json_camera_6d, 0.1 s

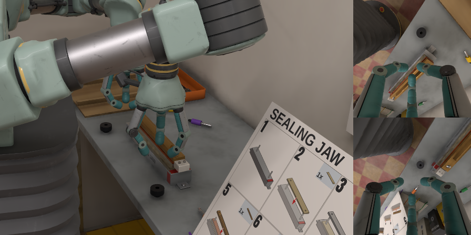R -34 54 1128, -5 90 44, 88 -17 44, 41, tips 0 -29 146, 25 14 146, -25 14 147. L -119 -34 1370, -4 90 44, -6 -44 89, 20, tips 0 20 143, 15 -9 142, -15 -9 142. Base. Camera 688, 4 -90 -44
{"right": {"position": [-0.034, 0.054, 1.128], "rotation": [-0.475, -0.409, 0.779, 0.879, -0.174, 0.445], "gripper": 0.041, "thumb": [0.000, -0.029, 0.146], "index": [0.025, 0.014, 0.146], "middle": [-0.025, 0.014, 0.147]}, "left": {"position": [-0.119, -0.034, 1.370], "rotation": [-0.998, -0.005, -0.068, -0.059, -0.442, 0.895], "gripper": 0.020, "thumb": [0.000, 0.020, 0.143], "index": [0.015, -0.009, 0.142], "middle": [-0.015, -0.009, 0.142]}, "base": [0.000, 0.000, 0.000]}

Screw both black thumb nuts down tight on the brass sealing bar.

{"right": {"position": [-0.035, 0.069, 1.165], "rotation": [-0.476, -0.411, 0.778, 0.879, -0.178, 0.443], "gripper": 0.041, "thumb": [0.000, -0.029, 0.146], "index": [0.025, 0.014, 0.146], "middle": [-0.025, 0.014, 0.146]}, "left": {"position": [-0.144, -0.046, 1.391], "rotation": [-0.857, 0.193, -0.477, -0.513, -0.400, 0.760], "gripper": 0.041, "thumb": [0.000, 0.029, 0.147], "index": [0.025, -0.014, 0.147], "middle": [-0.025, -0.015, 0.147]}, "base": [0.000, 0.000, 0.000]}
